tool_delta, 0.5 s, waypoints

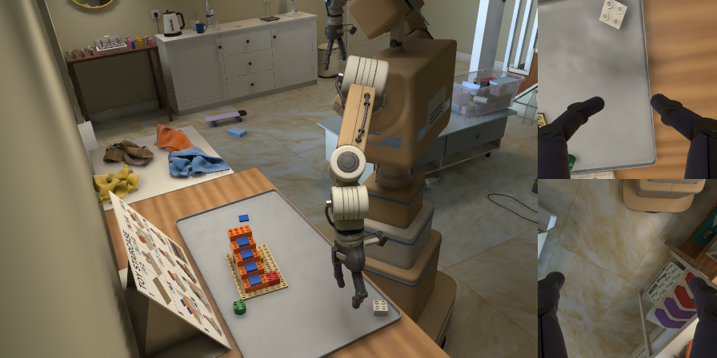R 231 462 1718, 0 100 0, -58 0 -81, 126, tips 0 -74 146, 0 74 147. L 119 692 686, 0 100 0, 33 0 -94, 48, tips 0 33 146, 0 -32 146. Base. Camera 814, -4 50 87, 100 8 0

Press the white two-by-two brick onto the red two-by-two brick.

R501500500i500500500 L596485571500500551501t500500500i500499500 B500500500
